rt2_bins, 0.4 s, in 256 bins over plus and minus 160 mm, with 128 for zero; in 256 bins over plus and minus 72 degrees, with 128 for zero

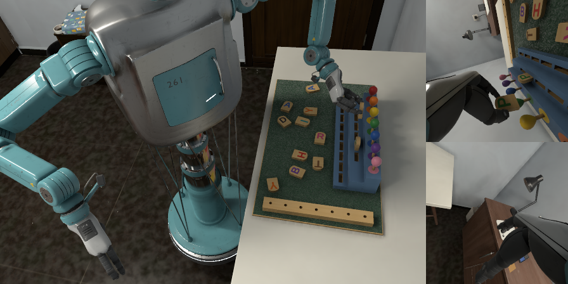R 366 -406 237, 0 0 -100, 100 0 0, 96, tips 15 -12 123, 21 106 124, 4 106 125. L 348 470 186, 72 51 -47, -61 78 -10, 19, tips 16 -23 124, 15 -70 125, 6 -45 65. Camera 861 -284 1086, -58 25 -77, 52 84 -12

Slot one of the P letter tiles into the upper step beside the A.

0 128 128 128 128 128 128 0 128 128 128 128 128 128 128 128 128 140 123 77 112 123 137 245 128 124 127 129 132 127 128 128 126
